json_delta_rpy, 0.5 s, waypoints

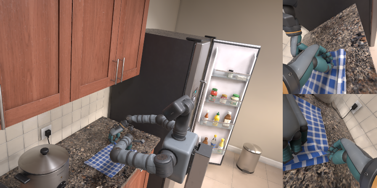R 576 -221 927, 3 5 -100, 61 79 6, 0, tips 16 48 121, 21 55 125, 4 53 124, -13 50 122, -27 52 109. L 426 -185 928, 2 -4 -100, -46 88 -5, 8, tips 14 -35 124, 21 -59 125, 4 -58 125, -13 -60 122, -28 -61 109. Camera -118 1004 1886, 37 -86 -35, -89 -43 14

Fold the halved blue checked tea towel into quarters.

{"right": {"position": {"x": -0.6, "y": -0.4, "z": -2.8}, "rotation": {"roll": -0.2, "pitch": 0.2, "yaw": 0.0}, "thumb": {"thumb_x": 3.6, "thumb_y": 26.9, "thumb_z": -17.0}, "index": {"index_x": -2.0, "index_y": -21.3, "index_z": -10.1}, "middle": {"middle_x": 0.2, "middle_y": -7.2, "middle_z": -3.5}, "ring": {"ring_x": 0.0, "ring_y": -0.1, "ring_z": 0.0}, "little": {"little_x": -0.1, "little_y": -0.1, "little_z": 0.0}}, "left": {"position": {"x": -20.5, "y": -5.7, "z": -1.2}, "rotation": {"roll": 0.0, "pitch": 0.1, "yaw": 0.0}, "grip": 0.09, "thumb": {"thumb_x": 1.9, "thumb_y": 0.8, "thumb_z": 1.0}, "index": {"index_x": 0.2, "index_y": 0.0, "index_z": 0.6}, "middle": {"middle_x": 0.0, "middle_y": -0.1, "middle_z": 0.0}, "ring": {"ring_x": 0.0, "ring_y": 0.1, "ring_z": 0.0}, "little": {"little_x": 0.1, "little_y": 0.0, "little_z": 0.0}}}
